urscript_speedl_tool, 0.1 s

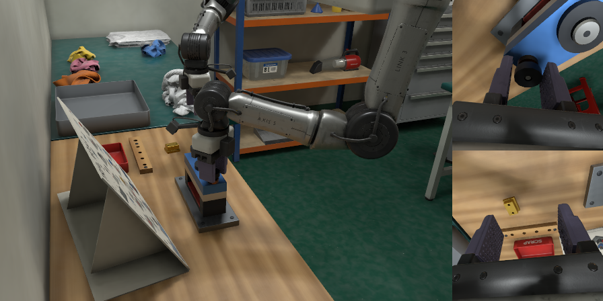R -78 467 1188, 0 100 0, 33 0 -94, 70. L -22 502 866, 0 100 0, 53 0 85, 37. Base. Camera 633, 1 46 89, 100 -2 0

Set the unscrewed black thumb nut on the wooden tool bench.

speedl(in_tool([0.000, 0.000, 0.000, 0.00, 0.00, 0.00]), a=5) # right
rq_move(65) # right
speedl(in_tool([0.000, 0.000, 0.000, -0.01, 0.00, 1.86]), a=5) # left
rq_move(130) # left
set_base([0.000, 0.000, 0.00])
